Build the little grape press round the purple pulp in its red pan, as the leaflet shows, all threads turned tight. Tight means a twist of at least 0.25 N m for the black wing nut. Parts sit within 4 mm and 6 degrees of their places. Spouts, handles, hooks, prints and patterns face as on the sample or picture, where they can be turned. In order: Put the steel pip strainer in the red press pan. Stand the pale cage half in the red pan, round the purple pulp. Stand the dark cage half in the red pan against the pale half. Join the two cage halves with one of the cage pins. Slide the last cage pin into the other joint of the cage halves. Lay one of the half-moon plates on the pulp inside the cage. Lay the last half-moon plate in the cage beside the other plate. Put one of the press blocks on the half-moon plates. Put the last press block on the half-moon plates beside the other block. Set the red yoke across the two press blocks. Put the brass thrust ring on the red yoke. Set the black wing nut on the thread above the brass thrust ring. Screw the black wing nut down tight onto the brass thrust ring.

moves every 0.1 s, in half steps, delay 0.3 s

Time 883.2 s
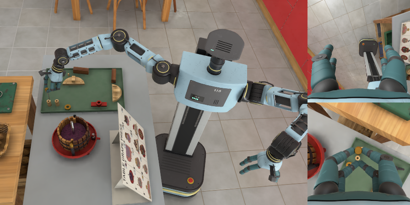C552 R395819507466591475439499579012t519485630i519513630m481505630r481494630e486753544 L631760374500600500402500519112t519566631i519434631m481434631r481566631e681719430

R593456428499422498500
R593462428499422498500
R593468428497422499500
R587480433497426499500
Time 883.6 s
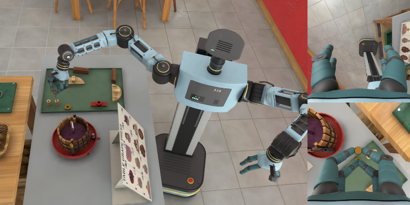C552 R407810497477591465415499553012t519485630i519513630m481505630r481494630e489753547 L631760374500600500402500519112t519566631i519434631m481434631r481566631e681719430

R577496441497434499500
R557512456499452498500
R539522473499468498500
R521518488
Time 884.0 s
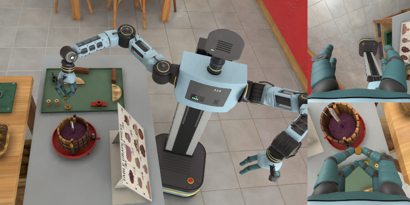C552 R423805484495591458400499510012t519485630i519513630m481505630r481494630e490754548 L631760374500600500402500519112t519566631i519434631m481434631r481566631e681719430

R511510496
hold
hold
hold
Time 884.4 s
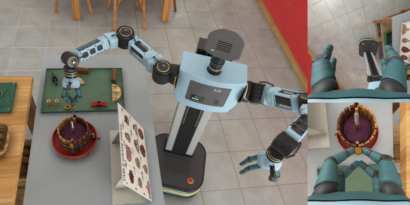C552 R428808479503591458400500492012t519485630i519513630m481505630r481494630e489755547 L631760374500600500402500519112t519566631i519434631m481434631r481566631e681719430

hold
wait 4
R503510503
R503526503
R503538503
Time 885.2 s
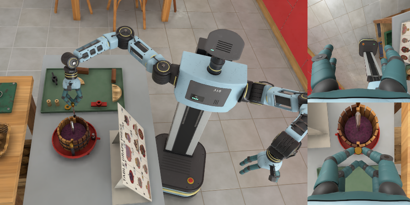C552 R429808479504591458400500491012t519485630i519513630m481505630r481494630e489755547 L631760374500600500402500519112t519566631i519434631m481434631r481566631e681719430

R503546503
R501548502
R501550502e497518499
R503550501
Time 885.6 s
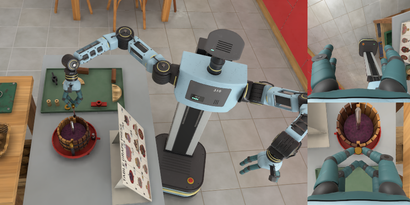C552 R429813479504591458400500491012t519485630i519513630m481505630r481494630e489755547 L631760374500600500402500519112t519566631i519434631m481434631r481566631e681719430

R503550501
R503550503
R503548503
R503542503
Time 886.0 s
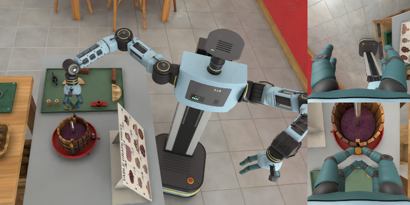C552 R429822479504591458400500491012t519485630i519513630m481505630r481494630e488758547 L631760374500600500402500519112t519566631i519434631m481434631r481566631e681719430

R503532501
R503520501
hold
hold
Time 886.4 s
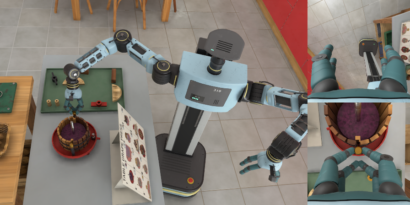C552 R429829479504591458400500491012t519485630i519513630m481505630r481494630e487760546 L631760374500600500402500519112t519566631i519434631m481434631r481566631e681719430

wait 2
Rt500506498i500490496m500491496r500509496
Rt500501500i500500501m500501500r500501500
Rt500498500i500502500m500502500r500498500
Rt500496500i500504500m500504500r500496500
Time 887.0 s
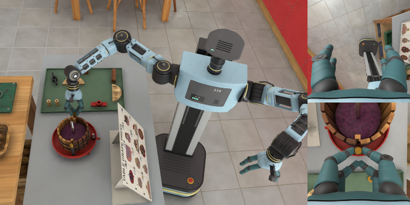C552 R429831479504591458400500492012t519485630i519513630m481505630r481494630e487760546 L631760374500600500402500519112t519566631i519434631m481434631r481566631e681719430

Rt500490500i500509499m500514500r500486500
Rt500490500i500509499m500514500r500486500
Rt500496500i500505500m500512500r500488500
Rt500501500r500493500
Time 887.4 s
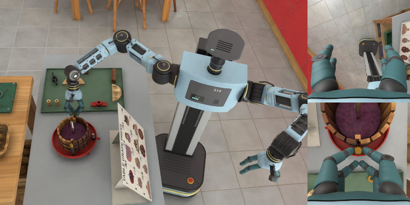C552 R429831479504591458400500492021t519480631i519518631m481511631r481490630e487760546 L631760374500600500402500519112t519566631i519434631m481434631r481566631e681719430

hold
hold
hold
R501482504t500498500i500502500m500503500r500498500
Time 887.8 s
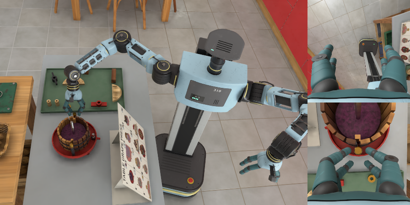C552 R429831479504591458400500492031t519476631i519523631m481522631r481478630e487760546 L631760374500600500402500519112t519566631i519434631m481434631r481566631e681719430

R502464506500504500500
R499446520503520501500
R496442536504538501500
R494452549504556501500e537470533
R491468558506568498500
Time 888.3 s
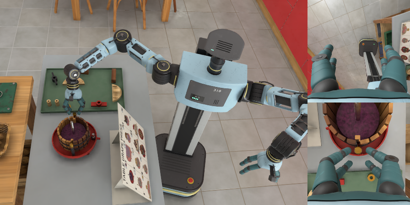C552 R429827480502591458400500494033t519475631i519524631m481525631r481476631e488758547 L631760374500600500402500519112t519566631i519434631m481434631r481566631e681719430

R491486563506574498500
R489496565506576498500
R489504565506576498500
R489506565506576498500
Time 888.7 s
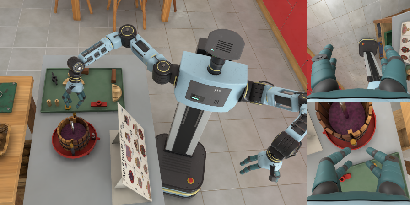C552 R427821487491592462403500523034t519475631i519525631m481525631r481476631e493755551 L631760374500600500402500519112t519566631i519434631m481434631r481566631e681719430

R489506565505576496500e518464504
R489506565505576496500
R489508565505576496500
R487508566505576496500
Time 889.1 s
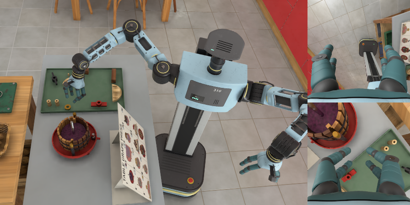C552 R425822499477593473424500565034t519475631i519525631m481525631r481476631e498746553 L631760374500600500402500519112t519566631i519434631m481434631r481566631e681719430

R487508564502576495500
R487506564502576495500
R487506564502576495500e493478486
R487508566502576495500
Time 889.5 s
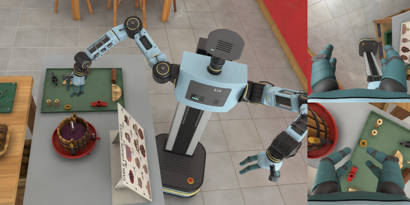C552 R423823508471595484452500588034t519475631i519525631m481525631r481476631e499742553 L631760374500600500402500519112t519566631i519434631m481434631r481566631e681719430

R487508566500576494500
R487508566500576494500
R485506565500576494500
R487508564500576494500
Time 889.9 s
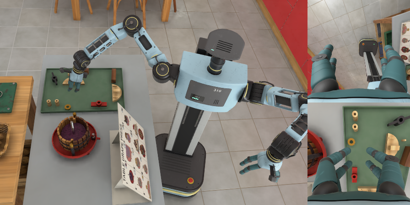C552 R420825520471596499497500600034t519475631i519525631m481525631r481476631e498738550 L631760374500600500402500519112t519566631i519434631m481434631r481566631e681719430

R487508564500576494500
R487508566499576496500e479508484
R486506567499576496500e478514485
R486506567497576497500
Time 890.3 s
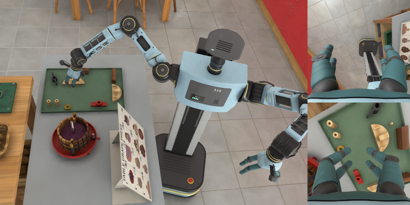C552 R418826529476597508533500594034t519475631i519525631m481525631r481476631e495737547 L631760374500600500402500519112t519566631i519434631m481434631r481566631e681719430

R486506567496576495500
R485508565497576497500
R486514567497576497500
R487518564495574498500
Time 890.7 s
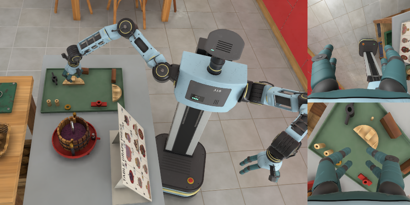C552 R416828541485598516573500568034t519475631i519525631m481525631r481476631e491739544 L631760374500600500402500519112t519566631i519434631m481434631r481566631e681719430

R488528562495570498500
R489538553496562499500
R493542539498544501500
R496538525500528500500
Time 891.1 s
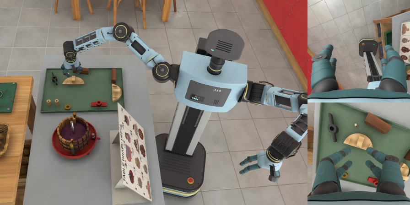C552 R413831551494598517594500533034t519475631i519525631m481525631r481476631e486744541 L631760374500600500402500519112t519566631i519434631m481434631r481566631e681719430

R498526513
hold
hold
hold
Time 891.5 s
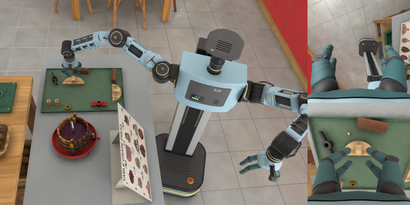C552 R412837556498599517599499513034t519475631i519525631m481525631r481476631e483751539 L631760374500600500402500519112t519566631i519434631m481434631r481566631e681719430

hold
hold
R503498501
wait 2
R503516501
R503536501
R501560502499500503500
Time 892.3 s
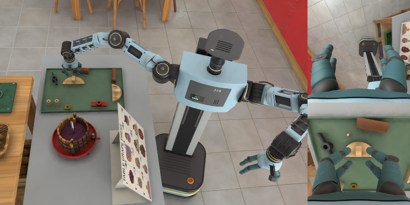C552 R412838556498598517599499513034t519475631i519525631m481525631r481476631e482751539 L631760374500600500402500519112t519566631i519434631m481434631r481566631e681719430

R501572502e486550490
R501568502e490548491
R502552499
R502530499
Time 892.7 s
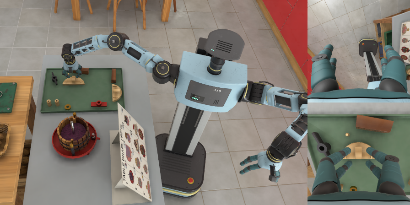C552 R412846557498599517599500512034t519475631i519525631m481525631r481476631e481756538 L631760374500600500402500519112t519566631i519434631m481434631r481566631e681719430

hold
hold
hold
hold
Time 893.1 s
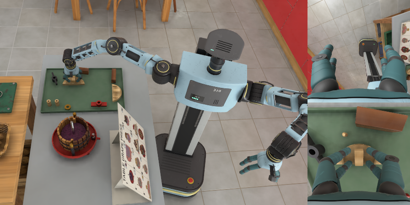C552 R412853556497599517599500513034t519475631i519525631m481525631r481476631e480761536 L631760374500600500402500519112t519566631i519434631m481434631r481566631e681719430

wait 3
R503500501m500500501
hold
hold
Rt500504500i500496500m500495500r500504500
Rm500495500
Rt500504500i500496500m500495500
Rt500504500i500496500m500495500r500504500
Rt500504501i500496501m500495500r500504501
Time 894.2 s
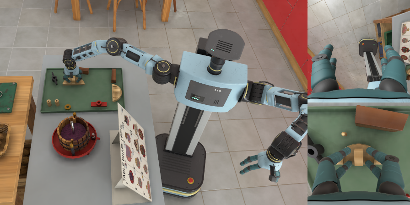C552 R412853556498599517599500513031t519477631i519523631m481524631r481477631e480761536 L631760374500600500402500519112t519566631i519434631m481434631r481566631e681719430

Rt500504501i500496501m500495500
Rt500504500i500495500m500495500r500504500
Rt500500499i500494500m500495500r500500499
R501502502i500499500m500495500r500499500
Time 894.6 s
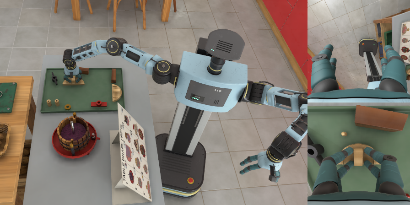C552 R412853556498599517599500513021t519481631i519519631m481520631r481481631e480761536 L631760374500600500402500519112t519566631i519434631m481434631r481566631e681719430

Rt500501500i500498500m500499500r500501500
Rt500507498i500492496m500493497r500510497
Rt500512496i500484493m500486494r500517494
Rt500514494i500479490m500481491r500521491
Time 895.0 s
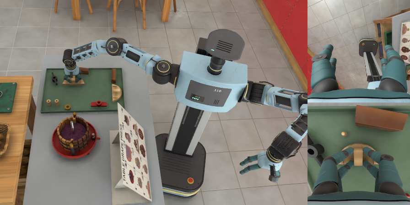C552 R412853556498599517599500513019t519481631i519517632m481516632r481481631e480761536 L631760374500600500402500519112t519566631i519434631m481434631r481566631e681719430

Rt500513495m500481492
Ri500480491r500519492
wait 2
R503486501
R503470501
R501438497500498500500
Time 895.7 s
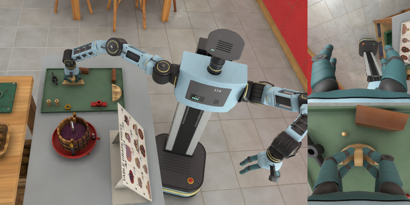C552 R412853556498599517599500513015t519484630i519515631m481515630r481484631e480762536 L631760374500600500402500519112t519566631i519434631m481434631r481566631e681719430

R501408491500496500500
R497382473500490500500
R493372456500482500500
R485382427500470500500e515438499
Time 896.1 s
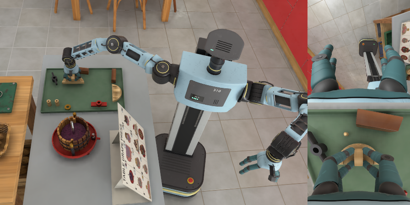C552 R412848556498599517599500513015t519484630i519515631m481515630r481484631e480758537 L631760374500600500402500519112t519566631i519434631m481434631r481566631e681719430

R478400402500460500500e507454491
R474428380500450500500
R473450365498444501500
R477466358498442501500
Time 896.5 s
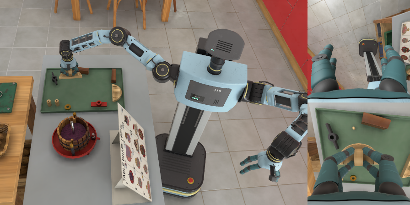C552 R410829548496598517597500523015t519484630i519515631m481515630r481484631e483747539 L631760374500600500402500519112t519566631i519434631m481434631r481566631e681719430

R482472355497440499500
R491474355498440501500
R497476355498438501500e481508471
R508476355498438501500e482510473
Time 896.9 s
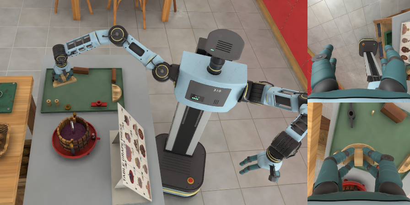C552 R405820524490598515584500554015t519484630i519515631m481515630r481484631e481742533 L631760374500600500402500519112t519566631i519434631m481434631r481566631e681719430

R514476355498438501500e482514473
R523476356498438501500
R532474357498438501500
R541476360498440501500
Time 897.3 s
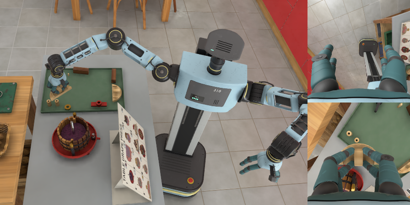C552 R404816501486598511561500580015t519484630i519515631m481515630r481484631e478743529 L631760374500600500402500519112t519566631i519434631m481434631r481566631e681719430

R548476362500440500500
R554480364500440500500
R557484367500442500500
R556498376497446499500
